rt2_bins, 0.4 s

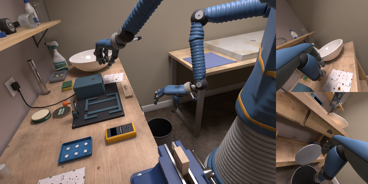R 633 -10 617, 38 6 -92, 92 9 38, 120, tips 27 3 198, 37 146 200, 7 151 200, -22 151 194. L 970 142 1001, 42 -7 -91, -89 15 -42, 14, tips 26 -55 198, 37 -95 200, 7 -95 199, -22 -96 194. Camera 241 867 1337, 50 -70 -51, -85 -52 -12

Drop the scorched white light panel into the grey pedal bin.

0 172 124 187 138 78 145 110 128 136 128 128 117 128 128 116 128 128 116 128 139 119 95 128 128 128 231 128 128 128 128 128 128 128 128 128 128 128 128
